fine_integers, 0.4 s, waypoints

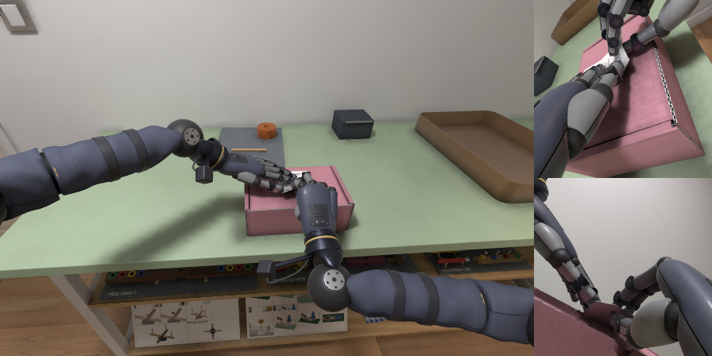R 584 -96 905, 93 4 -37, 37 -2 93, 0, tips 15 41 123, 24 52 124, 6 53 124, -10 43 56, -22 41 51. L 615 2 854, 4 -14 -99, -26 95 -15, 31, tips 55 -104 74, 27 -145 95, 4 -155 100, -18 -145 97, -40 -123 85. Base. Head -3 36. Camera 137 -4 1268, 80 -4 -59, -5 -100 0
58401,-9641,90542,14936,15008,10537,0,1455,4107,12331,2378,5245,12417,563,5309,12388,-997,4309,5572,-2173,4130,5100,61455,169,85351,-4089,30853,-2291,3127,5542,-10370,7424,2653,-14511,9494,429,-15481,9993,-1783,-14500,9705,-4016,-12301,8490,0,0,0,-488,6357

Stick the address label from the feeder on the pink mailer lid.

58396,-9614,90548,14931,15006,10552,0,1439,4984,12040,2177,4738,12215,544,4939,12199,-1010,4338,5549,-2107,4048,5162,61492,77,83999,-4077,30883,-2135,2958,5432,-10386,7401,2652,-14330,9731,397,-15302,10208,-1754,-14455,9754,-4022,-12301,8486,-2,0,3,-491,6357
